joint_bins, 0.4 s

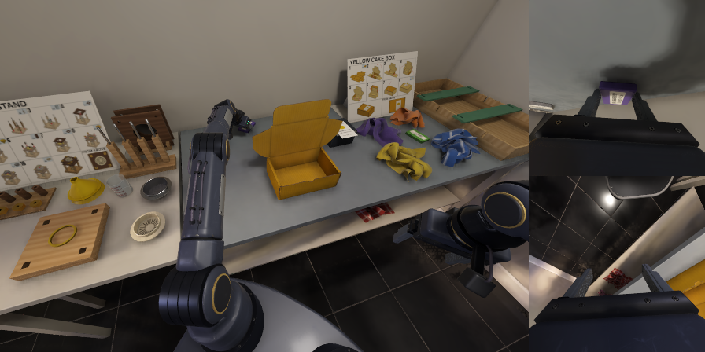R joints -27 -7 -5 114 -25 71 28, 348 -192 177, 20 0 -98, -1 100 0, 90. L joints 21 63 -21 29 26 44 -38, 760 514 18, 67 4 -75, -6 100 0, 57. Torso joints 382. Base. Head 27 48. Camera 43 37 594, 59 30 -74, 46 -89 0

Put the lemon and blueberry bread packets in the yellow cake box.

128 128 128 128 128 128 128 210 118 105 116 140 132 140 130 127 127 128 128 128 128 128
